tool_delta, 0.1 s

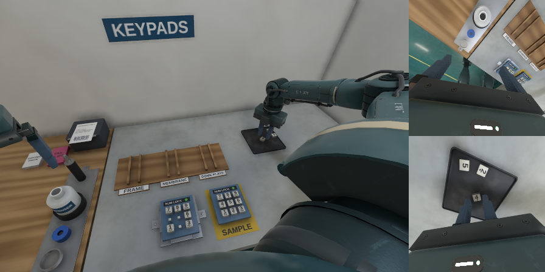R 249 501 568, 0 100 1, 74 1 -67, 26. L -338 267 188, 0 100 0, 78 0 62, 110. Base. Head -39 42. Camera 541, 0 67 74, 100 0 0

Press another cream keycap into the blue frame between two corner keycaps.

R499499505500500500500 L500500500 B500500500
